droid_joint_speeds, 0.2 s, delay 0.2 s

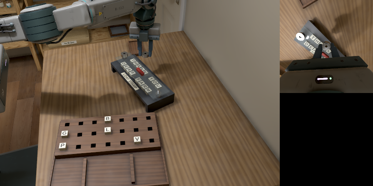R joints -146 -75 -105 60 -70 85 -41, 722 -76 116, 0 0 -100, 90 -44 0, 28. Torso joints 557. Camera 449 -896 697, 21 70 -68, 95 -31 -2

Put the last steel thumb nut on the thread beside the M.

[0.24, -0.10, 0.06, -0.38, -0.10, 0.10, -1.63, 0.84, 0.000]
